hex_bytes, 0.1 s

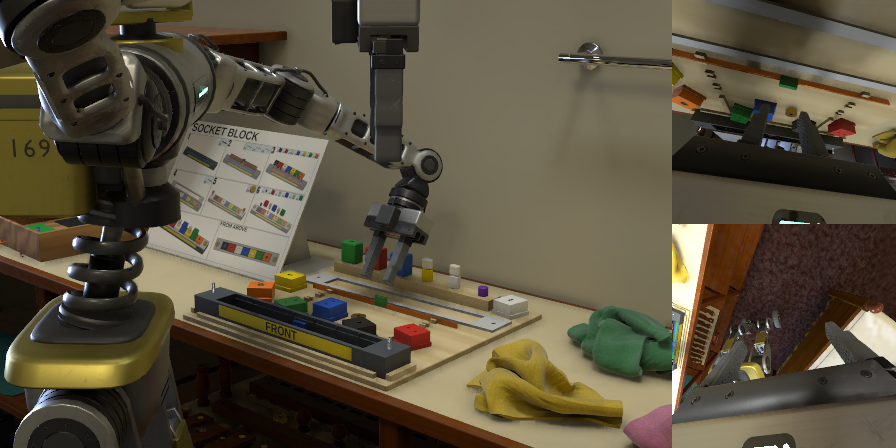R 41 132 835, 0 100 0, 0 0 -100, 110. L 73 507 1660, -38 83 -41, 73 0 -68, 40. Base. Camera 1361, 0 24 97, 100 0 0

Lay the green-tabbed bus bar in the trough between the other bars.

8008008008008008000008128027F48057F07FFA23800800800
